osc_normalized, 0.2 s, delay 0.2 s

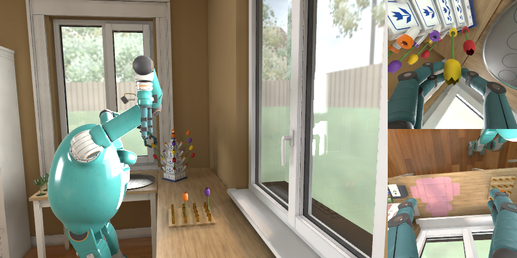R 288 -418 557, 0 0 -100, 0 100 0, 126, tips 0 -75 146, 12 74 147, -12 74 147. L 235 829 306, 41 44 -80, -80 -25 -55, 23, tips 0 21 145, 12 -21 146, -12 -16 146. Base. Camera 366 -1341 656, 10 99 -10, 99 -11 -2

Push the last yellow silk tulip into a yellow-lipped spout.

[0.000, 0.000, 0.000, 0.000, 0.000, 0.000, -1.00, 0.000, 0.000, 0.000, 0.000, 0.000, 0.000, 0.000, 0.000, 0.000, 0.069, -0.001, -0.090, 0.000, 0.000, 0.000, 0.88, 0.000, -0.016, -0.011, 0.000, 0.012, -0.006, 0.000, 0.012, -0.012, 0.000, 0.000, 0.000]
